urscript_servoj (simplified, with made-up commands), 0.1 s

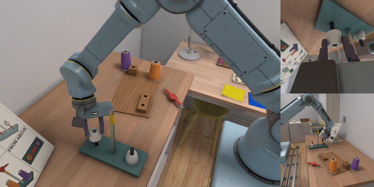R joints -2 48 15 95 -6 56 40, 562 157 81, -22 26 -94, -76 -65 0, 34. Torso joints 512. Camera 279 465 587, 28 -70 -65, -91 -41 6
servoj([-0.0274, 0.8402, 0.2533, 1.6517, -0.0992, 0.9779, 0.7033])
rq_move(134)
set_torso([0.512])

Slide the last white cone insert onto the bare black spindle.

servoj([-0.0303, 0.8773, 0.2490, 1.6533, -0.0859, 0.9325, 0.7066])
rq_move(147)
